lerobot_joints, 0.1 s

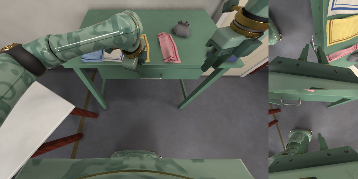R joints 133 59 -102 123 -110 112 11, 447 -252 933, 0 -1 -100, 27 -96 1, 32. L joints 92 17 -76 104 98 -107 4, 534 -19 837, 27 -21 -94, 87 -37 33, 29. Torso joints 173. Base. Head 0 60. Camera 212 0 1187, 50 0 -87, 0 -100 0
{"right_j1.pos": 132.7, "right_j2.pos": 59.1, "right_j3.pos": -101.6, "right_j4.pos": 123.5, "right_j5.pos": -110.1, "right_j6.pos": 112.5, "right_j7.pos": 11.0, "right_grip.pos": 29, "left_j1.pos": 92.1, "left_j2.pos": 16.6, "left_j3.pos": -76.4, "left_j4.pos": 104.2, "left_j5.pos": 98.0, "left_j6.pos": -107.1, "left_j7.pos": 3.7, "left_grip.pos": 26, "t1.pos": 172.9, "forward.pos": 0.0, "left.pos": 0.0, "turn_left.pos": 0.0, "pan.pos": 0.1, "tilt.pos": 60.0}

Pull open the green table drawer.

{"right_j1.pos": 132.7, "right_j2.pos": 59.1, "right_j3.pos": -101.6, "right_j4.pos": 123.5, "right_j5.pos": -110.1, "right_j6.pos": 112.5, "right_j7.pos": 11.0, "right_grip.pos": 29, "left_j1.pos": 91.0, "left_j2.pos": 11.9, "left_j3.pos": -80.8, "left_j4.pos": 102.8, "left_j5.pos": 90.0, "left_j6.pos": -107.3, "left_j7.pos": 14.3, "left_grip.pos": 26, "t1.pos": 172.9, "forward.pos": -0.2, "left.pos": 0.0, "turn_left.pos": 0.0, "pan.pos": 0.1, "tilt.pos": 60.0}
